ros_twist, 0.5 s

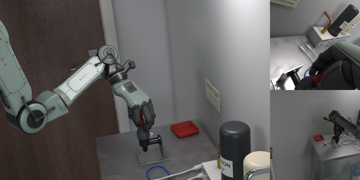R 482 174 136, 0 -1 -100, 59 -80 1, 27, tips 20 33 148, 31 79 149, 8 80 149, -13 48 77. Camera 467 -1144 821, 1 92 -39, 99 -6 -12

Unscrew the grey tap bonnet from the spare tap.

twist: {linear: {x: -0.001, y: 0.000, z: -0.001}, angular: {x: 0.01, y: 0.00, z: 1.32}}
gripper: {position: 0.011}
thumb: {thumb_x: -0.001, thumb_y: 0.012, thumb_z: -0.004}
index: {index_x: 0.000, index_y: -0.008, index_z: -0.002}
middle: {middle_x: 0.000, middle_y: -0.004, middle_z: -0.001}
ring: {ring_x: 0.000, ring_y: 0.001, ring_z: -0.010}
